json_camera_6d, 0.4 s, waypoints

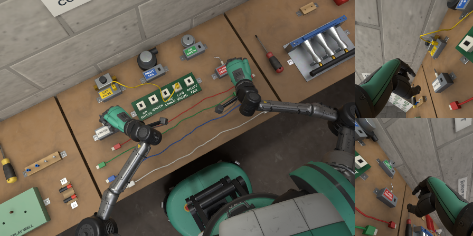R 219 -186 989, 27 -29 92, -45 -88 -15, 17, tips 15 24 124, 15 69 125, 7 44 74, -10 40 66, -21 39 59. L -245 19 946, -62 32 71, 47 88 1, 17, tips 15 -25 124, 15 -70 126, 6 -43 74, -10 -40 66, -22 -39 59. Base. Camera 1070, 0 -21 -98
{"right": {"position": [0.219, -0.186, 0.989], "rotation": [-0.849, 0.377, 0.371, -0.455, -0.879, -0.146], "gripper": 0.017, "thumb": [0.015, 0.024, 0.124], "index": [0.015, 0.069, 0.125], "middle": [0.007, 0.044, 0.074], "ring": [-0.010, 0.040, 0.066], "little": [-0.021, 0.039, 0.059]}, "left": {"position": [-0.245, 0.019, 0.946], "rotation": [0.624, -0.342, 0.702, 0.470, 0.883, 0.012], "gripper": 0.017, "thumb": [0.015, -0.025, 0.124], "index": [0.015, -0.070, 0.126], "middle": [0.006, -0.043, 0.074], "ring": [-0.010, -0.040, 0.066], "little": [-0.022, -0.039, 0.059]}, "base": [0.000, 0.000, 0.000]}

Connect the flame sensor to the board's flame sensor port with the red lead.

{"right": {"position": [0.292, -0.183, 1.052], "rotation": [-0.576, 0.429, 0.696, -0.477, -0.868, 0.140], "gripper": 0.017, "thumb": [0.015, 0.024, 0.124], "index": [0.015, 0.068, 0.125], "middle": [0.007, 0.044, 0.074], "ring": [-0.010, 0.040, 0.066], "little": [-0.021, 0.039, 0.059]}, "left": {"position": [-0.235, 0.088, 0.995], "rotation": [0.516, -0.128, 0.847, 0.484, 0.860, -0.165], "gripper": 0.017, "thumb": [0.015, -0.025, 0.124], "index": [0.015, -0.070, 0.125], "middle": [0.006, -0.043, 0.074], "ring": [-0.010, -0.040, 0.066], "little": [-0.021, -0.039, 0.058]}, "base": [0.000, 0.000, 0.000]}
